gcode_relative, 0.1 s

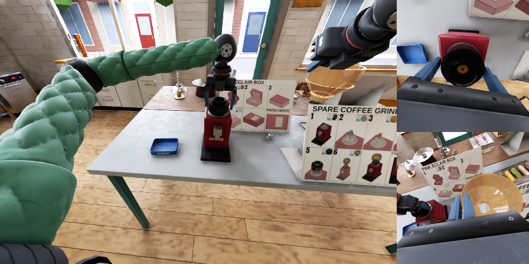R 627 -216 400, 80 3 -60, 3 -100 0, 7. L 689 50 226, 0 0 -100, -3 -100 0, 98. Camera 147 18 479, 78 18 -60, 22 -98 0

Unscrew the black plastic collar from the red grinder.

T1 G91 G1 X0.0 Y0.0 Z0.0 A0.0 B0.0 C0.0 S0.0
T2 G91 G1 X-0.1 Y-0.4 Z-0.4 A0.0 B0.0 C0.2 S58.1
